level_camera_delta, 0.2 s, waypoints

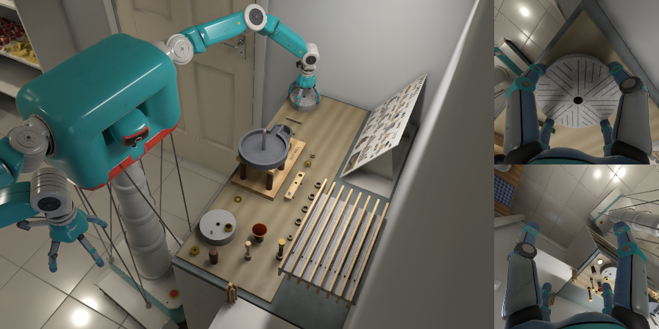R -382 906 526, 0 100 0, 61 0 79, 126, tips 0 -73 123, 72 0 123, 0 72 123, -72 0 123. L 253 1231 1440, -1 100 0, 47 0 88, 113, tips 0 64 124, 61 0 124, 0 -61 124, -65 0 123. Base. Camera 1279, 1 76 65, 100 -1 0

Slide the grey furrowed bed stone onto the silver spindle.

R499500499500500500500 L478406446499500500485t500456497i440500486m500561486r564500487 B500500500
